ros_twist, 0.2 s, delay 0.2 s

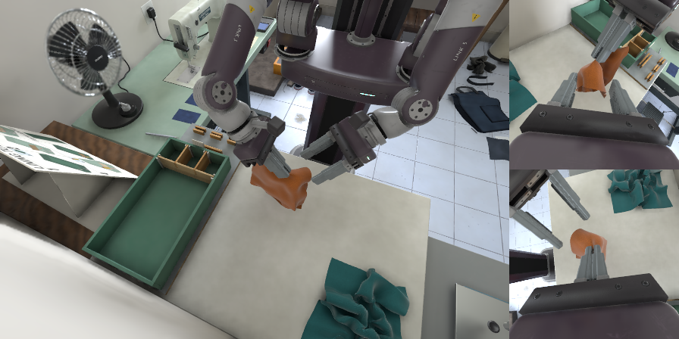R 519 -64 183, 0 62 -79, 100 0 0, 3. L 481 -5 182, 49 -64 -59, -79 -61 0, 60. Base. Camera 814 15 657, -49 -25 -84, -39 92 -4

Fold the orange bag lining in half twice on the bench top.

right_twist: {linear: {x: 0.000, y: 0.000, z: 0.000}, angular: {x: 0.00, y: 0.00, z: 0.00}}
right_gripper: {position: 0.002}
left_twist: {linear: {x: 0.019, y: -0.027, z: -0.042}, angular: {x: -0.02, y: -0.02, z: 0.03}}
left_gripper: {position: 0.060}
cmd_vel: {linear: {x: 0.000, y: 0.000}, angular: {z: 0.00}}
